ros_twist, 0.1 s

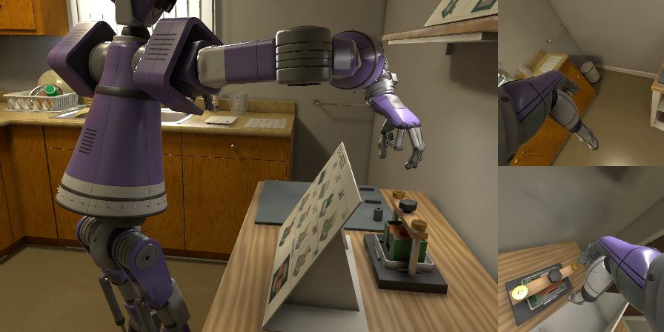R 245 -598 1127, 0 1 -100, -40 -92 -1, 62, tips 15 8 124, 24 85 125, 6 85 125, -10 41 66. L 463 227 1122, 0 0 -100, -100 0 0, 96, tips 15 12 123, 21 -106 124, 4 -106 125, -13 -107 122. Base. Camera -619 -858 1356, 75 59 -29, 62 -79 2

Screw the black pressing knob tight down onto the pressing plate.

finished: true
